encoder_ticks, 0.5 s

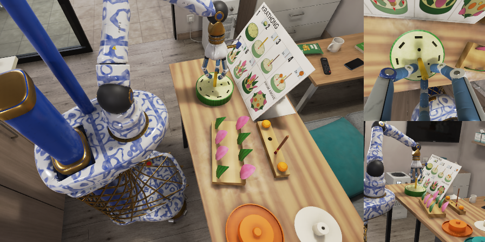R joints -60 43 -69 108 33 60 113, 475 25 114, -5 -19 -98, -71 -69 17, 30, tips 0 -24 146, 19 11 146, -20 11 147. Torso joints 571. Base. Camera 55 -512 795, 23 49 -84, 88 -48 -4
1371,2541,1265,3278,2428,2736,3339,30,0,-24,146,19,11,146,-20,11,147,571,0,0,2048

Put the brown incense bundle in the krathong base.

1360,2520,1241,3263,2404,2766,3346,18,0,-16,145,12,8,144,-12,7,144,571,0,0,2048
